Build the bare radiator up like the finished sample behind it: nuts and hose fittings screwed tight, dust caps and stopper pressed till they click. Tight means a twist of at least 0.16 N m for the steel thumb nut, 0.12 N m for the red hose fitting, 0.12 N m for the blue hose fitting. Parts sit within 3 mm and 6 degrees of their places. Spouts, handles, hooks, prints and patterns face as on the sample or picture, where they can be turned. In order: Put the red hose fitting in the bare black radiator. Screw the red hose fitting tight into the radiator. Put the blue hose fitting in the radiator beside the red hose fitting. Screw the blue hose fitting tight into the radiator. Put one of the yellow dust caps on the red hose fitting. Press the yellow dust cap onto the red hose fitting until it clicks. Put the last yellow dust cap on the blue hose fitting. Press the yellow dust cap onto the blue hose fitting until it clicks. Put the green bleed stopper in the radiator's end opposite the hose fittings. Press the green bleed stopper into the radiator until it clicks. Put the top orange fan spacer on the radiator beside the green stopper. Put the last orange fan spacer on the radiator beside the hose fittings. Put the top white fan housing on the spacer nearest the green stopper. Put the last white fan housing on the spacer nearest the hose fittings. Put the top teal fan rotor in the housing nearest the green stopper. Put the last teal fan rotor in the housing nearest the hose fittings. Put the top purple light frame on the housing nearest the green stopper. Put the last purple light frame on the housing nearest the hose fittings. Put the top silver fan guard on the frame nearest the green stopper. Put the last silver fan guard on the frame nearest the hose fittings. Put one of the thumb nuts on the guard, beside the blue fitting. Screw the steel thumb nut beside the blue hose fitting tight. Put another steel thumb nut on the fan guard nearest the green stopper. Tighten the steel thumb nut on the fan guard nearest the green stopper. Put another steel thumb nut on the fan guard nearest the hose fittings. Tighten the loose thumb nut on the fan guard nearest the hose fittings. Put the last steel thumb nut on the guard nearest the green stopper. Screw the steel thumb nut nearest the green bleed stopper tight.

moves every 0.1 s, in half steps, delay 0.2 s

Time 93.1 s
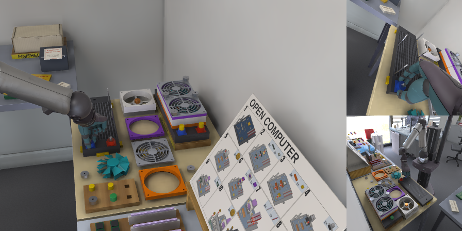C533 R439699518500600500514500599019t514529625i524563626m507563626r490540566l478539559e376596456

R499498498502574499500t502512497i499493498m500494498r500500497l501500497
R499498498502560499500r500500497l501501497
R499498498500552500500
R499498498500550500500r500500497l500500498
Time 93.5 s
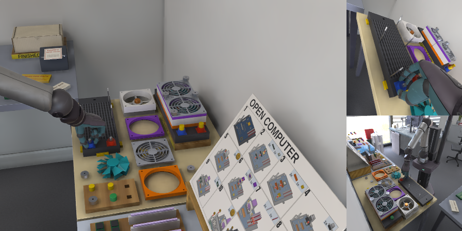C533 R439699518500600500560500580018t514530624i524563625m506562625r490540563l479539556e365594458

R497498500500548500500r500500497l500500498
R497498500502548499500
R497498500502546499500
R499498498500546500500t503511497r500501498l500501499
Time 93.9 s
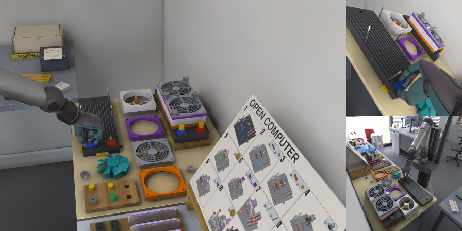C533 R439699518499600500580501560018t514530624i524562625m506563626r490540559l479540554e361594459

R499498498500548500500
R499500498500558500500
R500498500500572500500r499501499l500501499e514502525
R500498500499586498500
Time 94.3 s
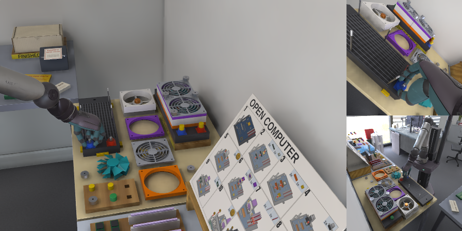C533 R439699518500600500591500541018t514530624i524562625m506563626r490540558l479540552e361594459

R500498500499600498500
R500498500499604498500r500502499
R499498498499578498500
hold
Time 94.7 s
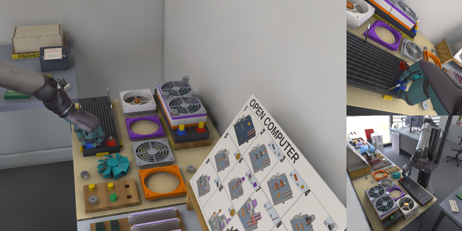C533 R439699518500600500600500495018t514530624i524562625m506563626r490541556l478541551e364594464

R499498498
hold
hold
Rt504511497
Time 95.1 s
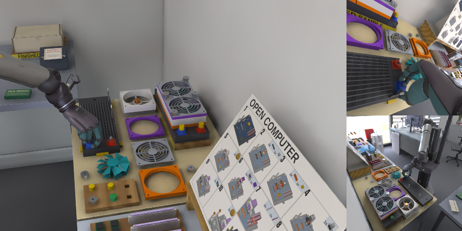C533 R439699518501600500593499462018t514530624i524562625m506562626r490543556l478542551e368596469

Rt502505499i499497499m500497499
R499498498500496500500t500499500i500501500m500501500
R499498498500480500500t500498500i500502500m500503500
R499498498500458500500t500496500i500504500m500504500
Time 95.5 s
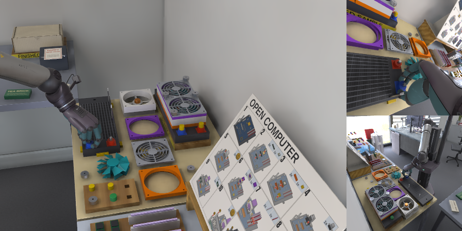C533 R439699518500600500592500462018t514530624i524562625m506563626r490543556l478542551e368596470

R499498498501428502500t500493500i500508500m500508500r500499502l500499501
R498498497501408502500t501495500i500506500r500499504l500499503
R499498496502410499500m500504500r500497505l501497504
R499498496502422499500t501500500r500499506l501499505
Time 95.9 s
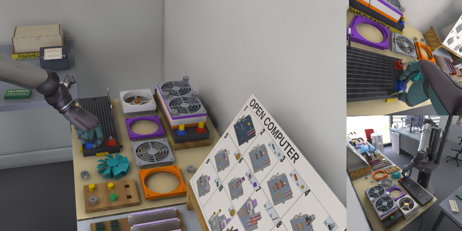C533 R439699519500600500598500481027t514525624i524567626m506567626r490543556l478541551e366595466

R500498497502434499500
R500498497500440500500r500500504l500500503
R502498499502446499500
R500498497500450497500r500500502l500500502
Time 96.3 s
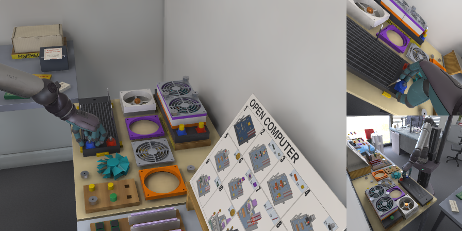C533 R439699518499600500596501527033t515523624i524571626m506572626r490541563l479539557e361594461

R500498497500452497500
R500498497499452498500r500500501
R502500499500452500500
R500500500500446500500e527502492
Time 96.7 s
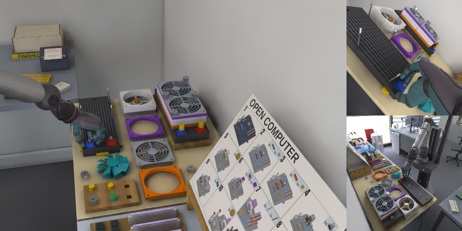C533 R439699518499600500586500551033t515523624i524571626m506572626r490540565l478539559e360594460

R500498500502436499500
R500496500502426499500
R500496500503412500500e565508479
R500496500503400500500
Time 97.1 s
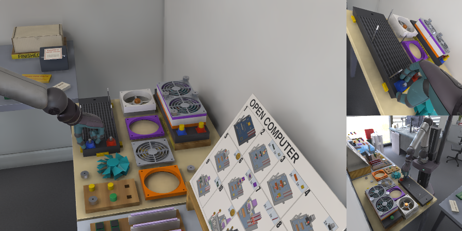C533 R439699518500600499566501575033t515523624i524571626m506571626r490540566l478539559e364594459

R502498499503414500500
R500498497503444500500
R500500497502474499500
hold
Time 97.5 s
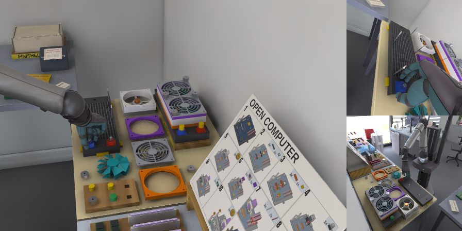C533 R439699518500600500521500598033t515523624i524571626m506571626r490540566l478539559e375596456

hold
hold
R499498498t500507500i499492500m500492500
R499498498500506500500t500512500i499487500m500487500
R499498498500526500500t500511500m500487499
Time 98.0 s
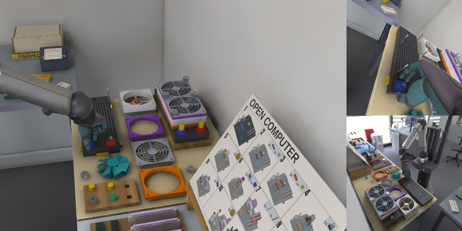C533 R439699518500600500509500600033t515523624i524571626m506571626r490540566l478539559e378597455

R499498498500548500500t500501500i500496499m500493499
R499500498500572500500t501504498m500498498
R498500497498588501500t502509497i499496498m500497497r500500498l501500499
R498500497500586500500t502514496i499494498m499495497r500500497l501500497
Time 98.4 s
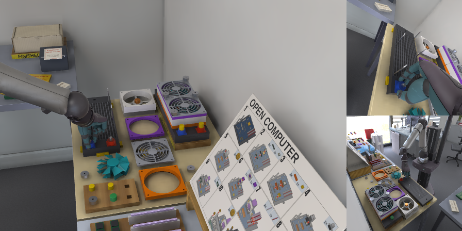C533 R439699518500600500520500598019t514528625i524562626m507562627r490540566l478539559e375596456

R497498500500572500500t502512497i499493498
R499498498500558497500r500500497
R499498498499550498500r500500497l500500498
R499498498500546500500m500494498l500500498
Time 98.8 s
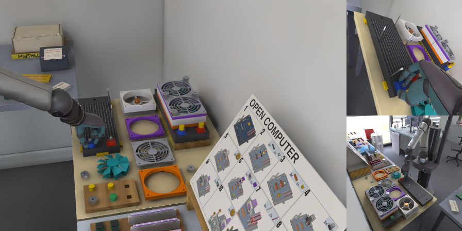C533 R439699518499600500562501579018t514530624i524562626m506563625r490540563l479539557e365594458

R497498500500546500500r500500497l500501498
R497498500502548499500
R497498500502548499500t503511497r500501497l500501498
R499498498502548499500
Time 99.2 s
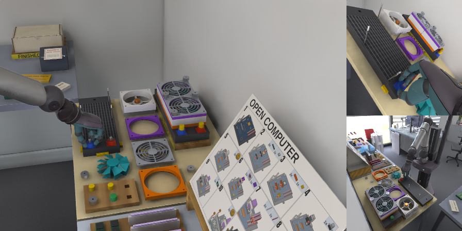C533 R439699518499600499581501559018t514530624i524562626m506562625r490540560l479540554e362594459

R499498498500550500500
R499498498500562500500r499501498l500501498
R500498500500576500500e518502526
R500498500499592498500
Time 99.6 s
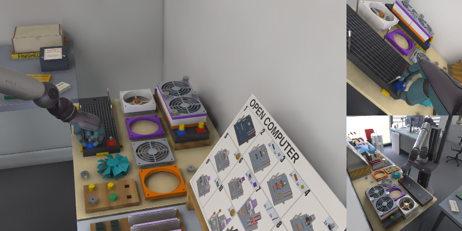C533 R439699518499600500594501535018t514530624i524562626m506563625r490541558l478541553e361594460

R500498500499604498500i498492498r500502499
R500498500499596498500
R499498498499566498500
R497498500
